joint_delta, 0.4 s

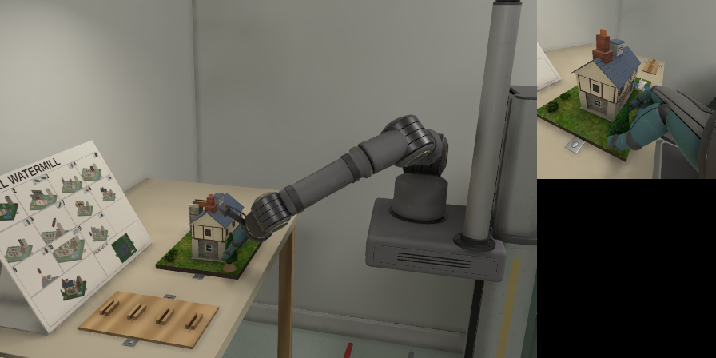R joints -85 67 -51 74 -3 66 155, 469 296 61, 58 -1 -81, 1 -100 2, 30, tips 13 10 105, 12 69 105, 5 37 62. Torso joints 571. Base. Camera 116 1315 566, 24 -92 -30, -97 -26 1

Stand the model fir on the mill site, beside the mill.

R452447480551486516496501t500500500i500500500m500500500 B500500500
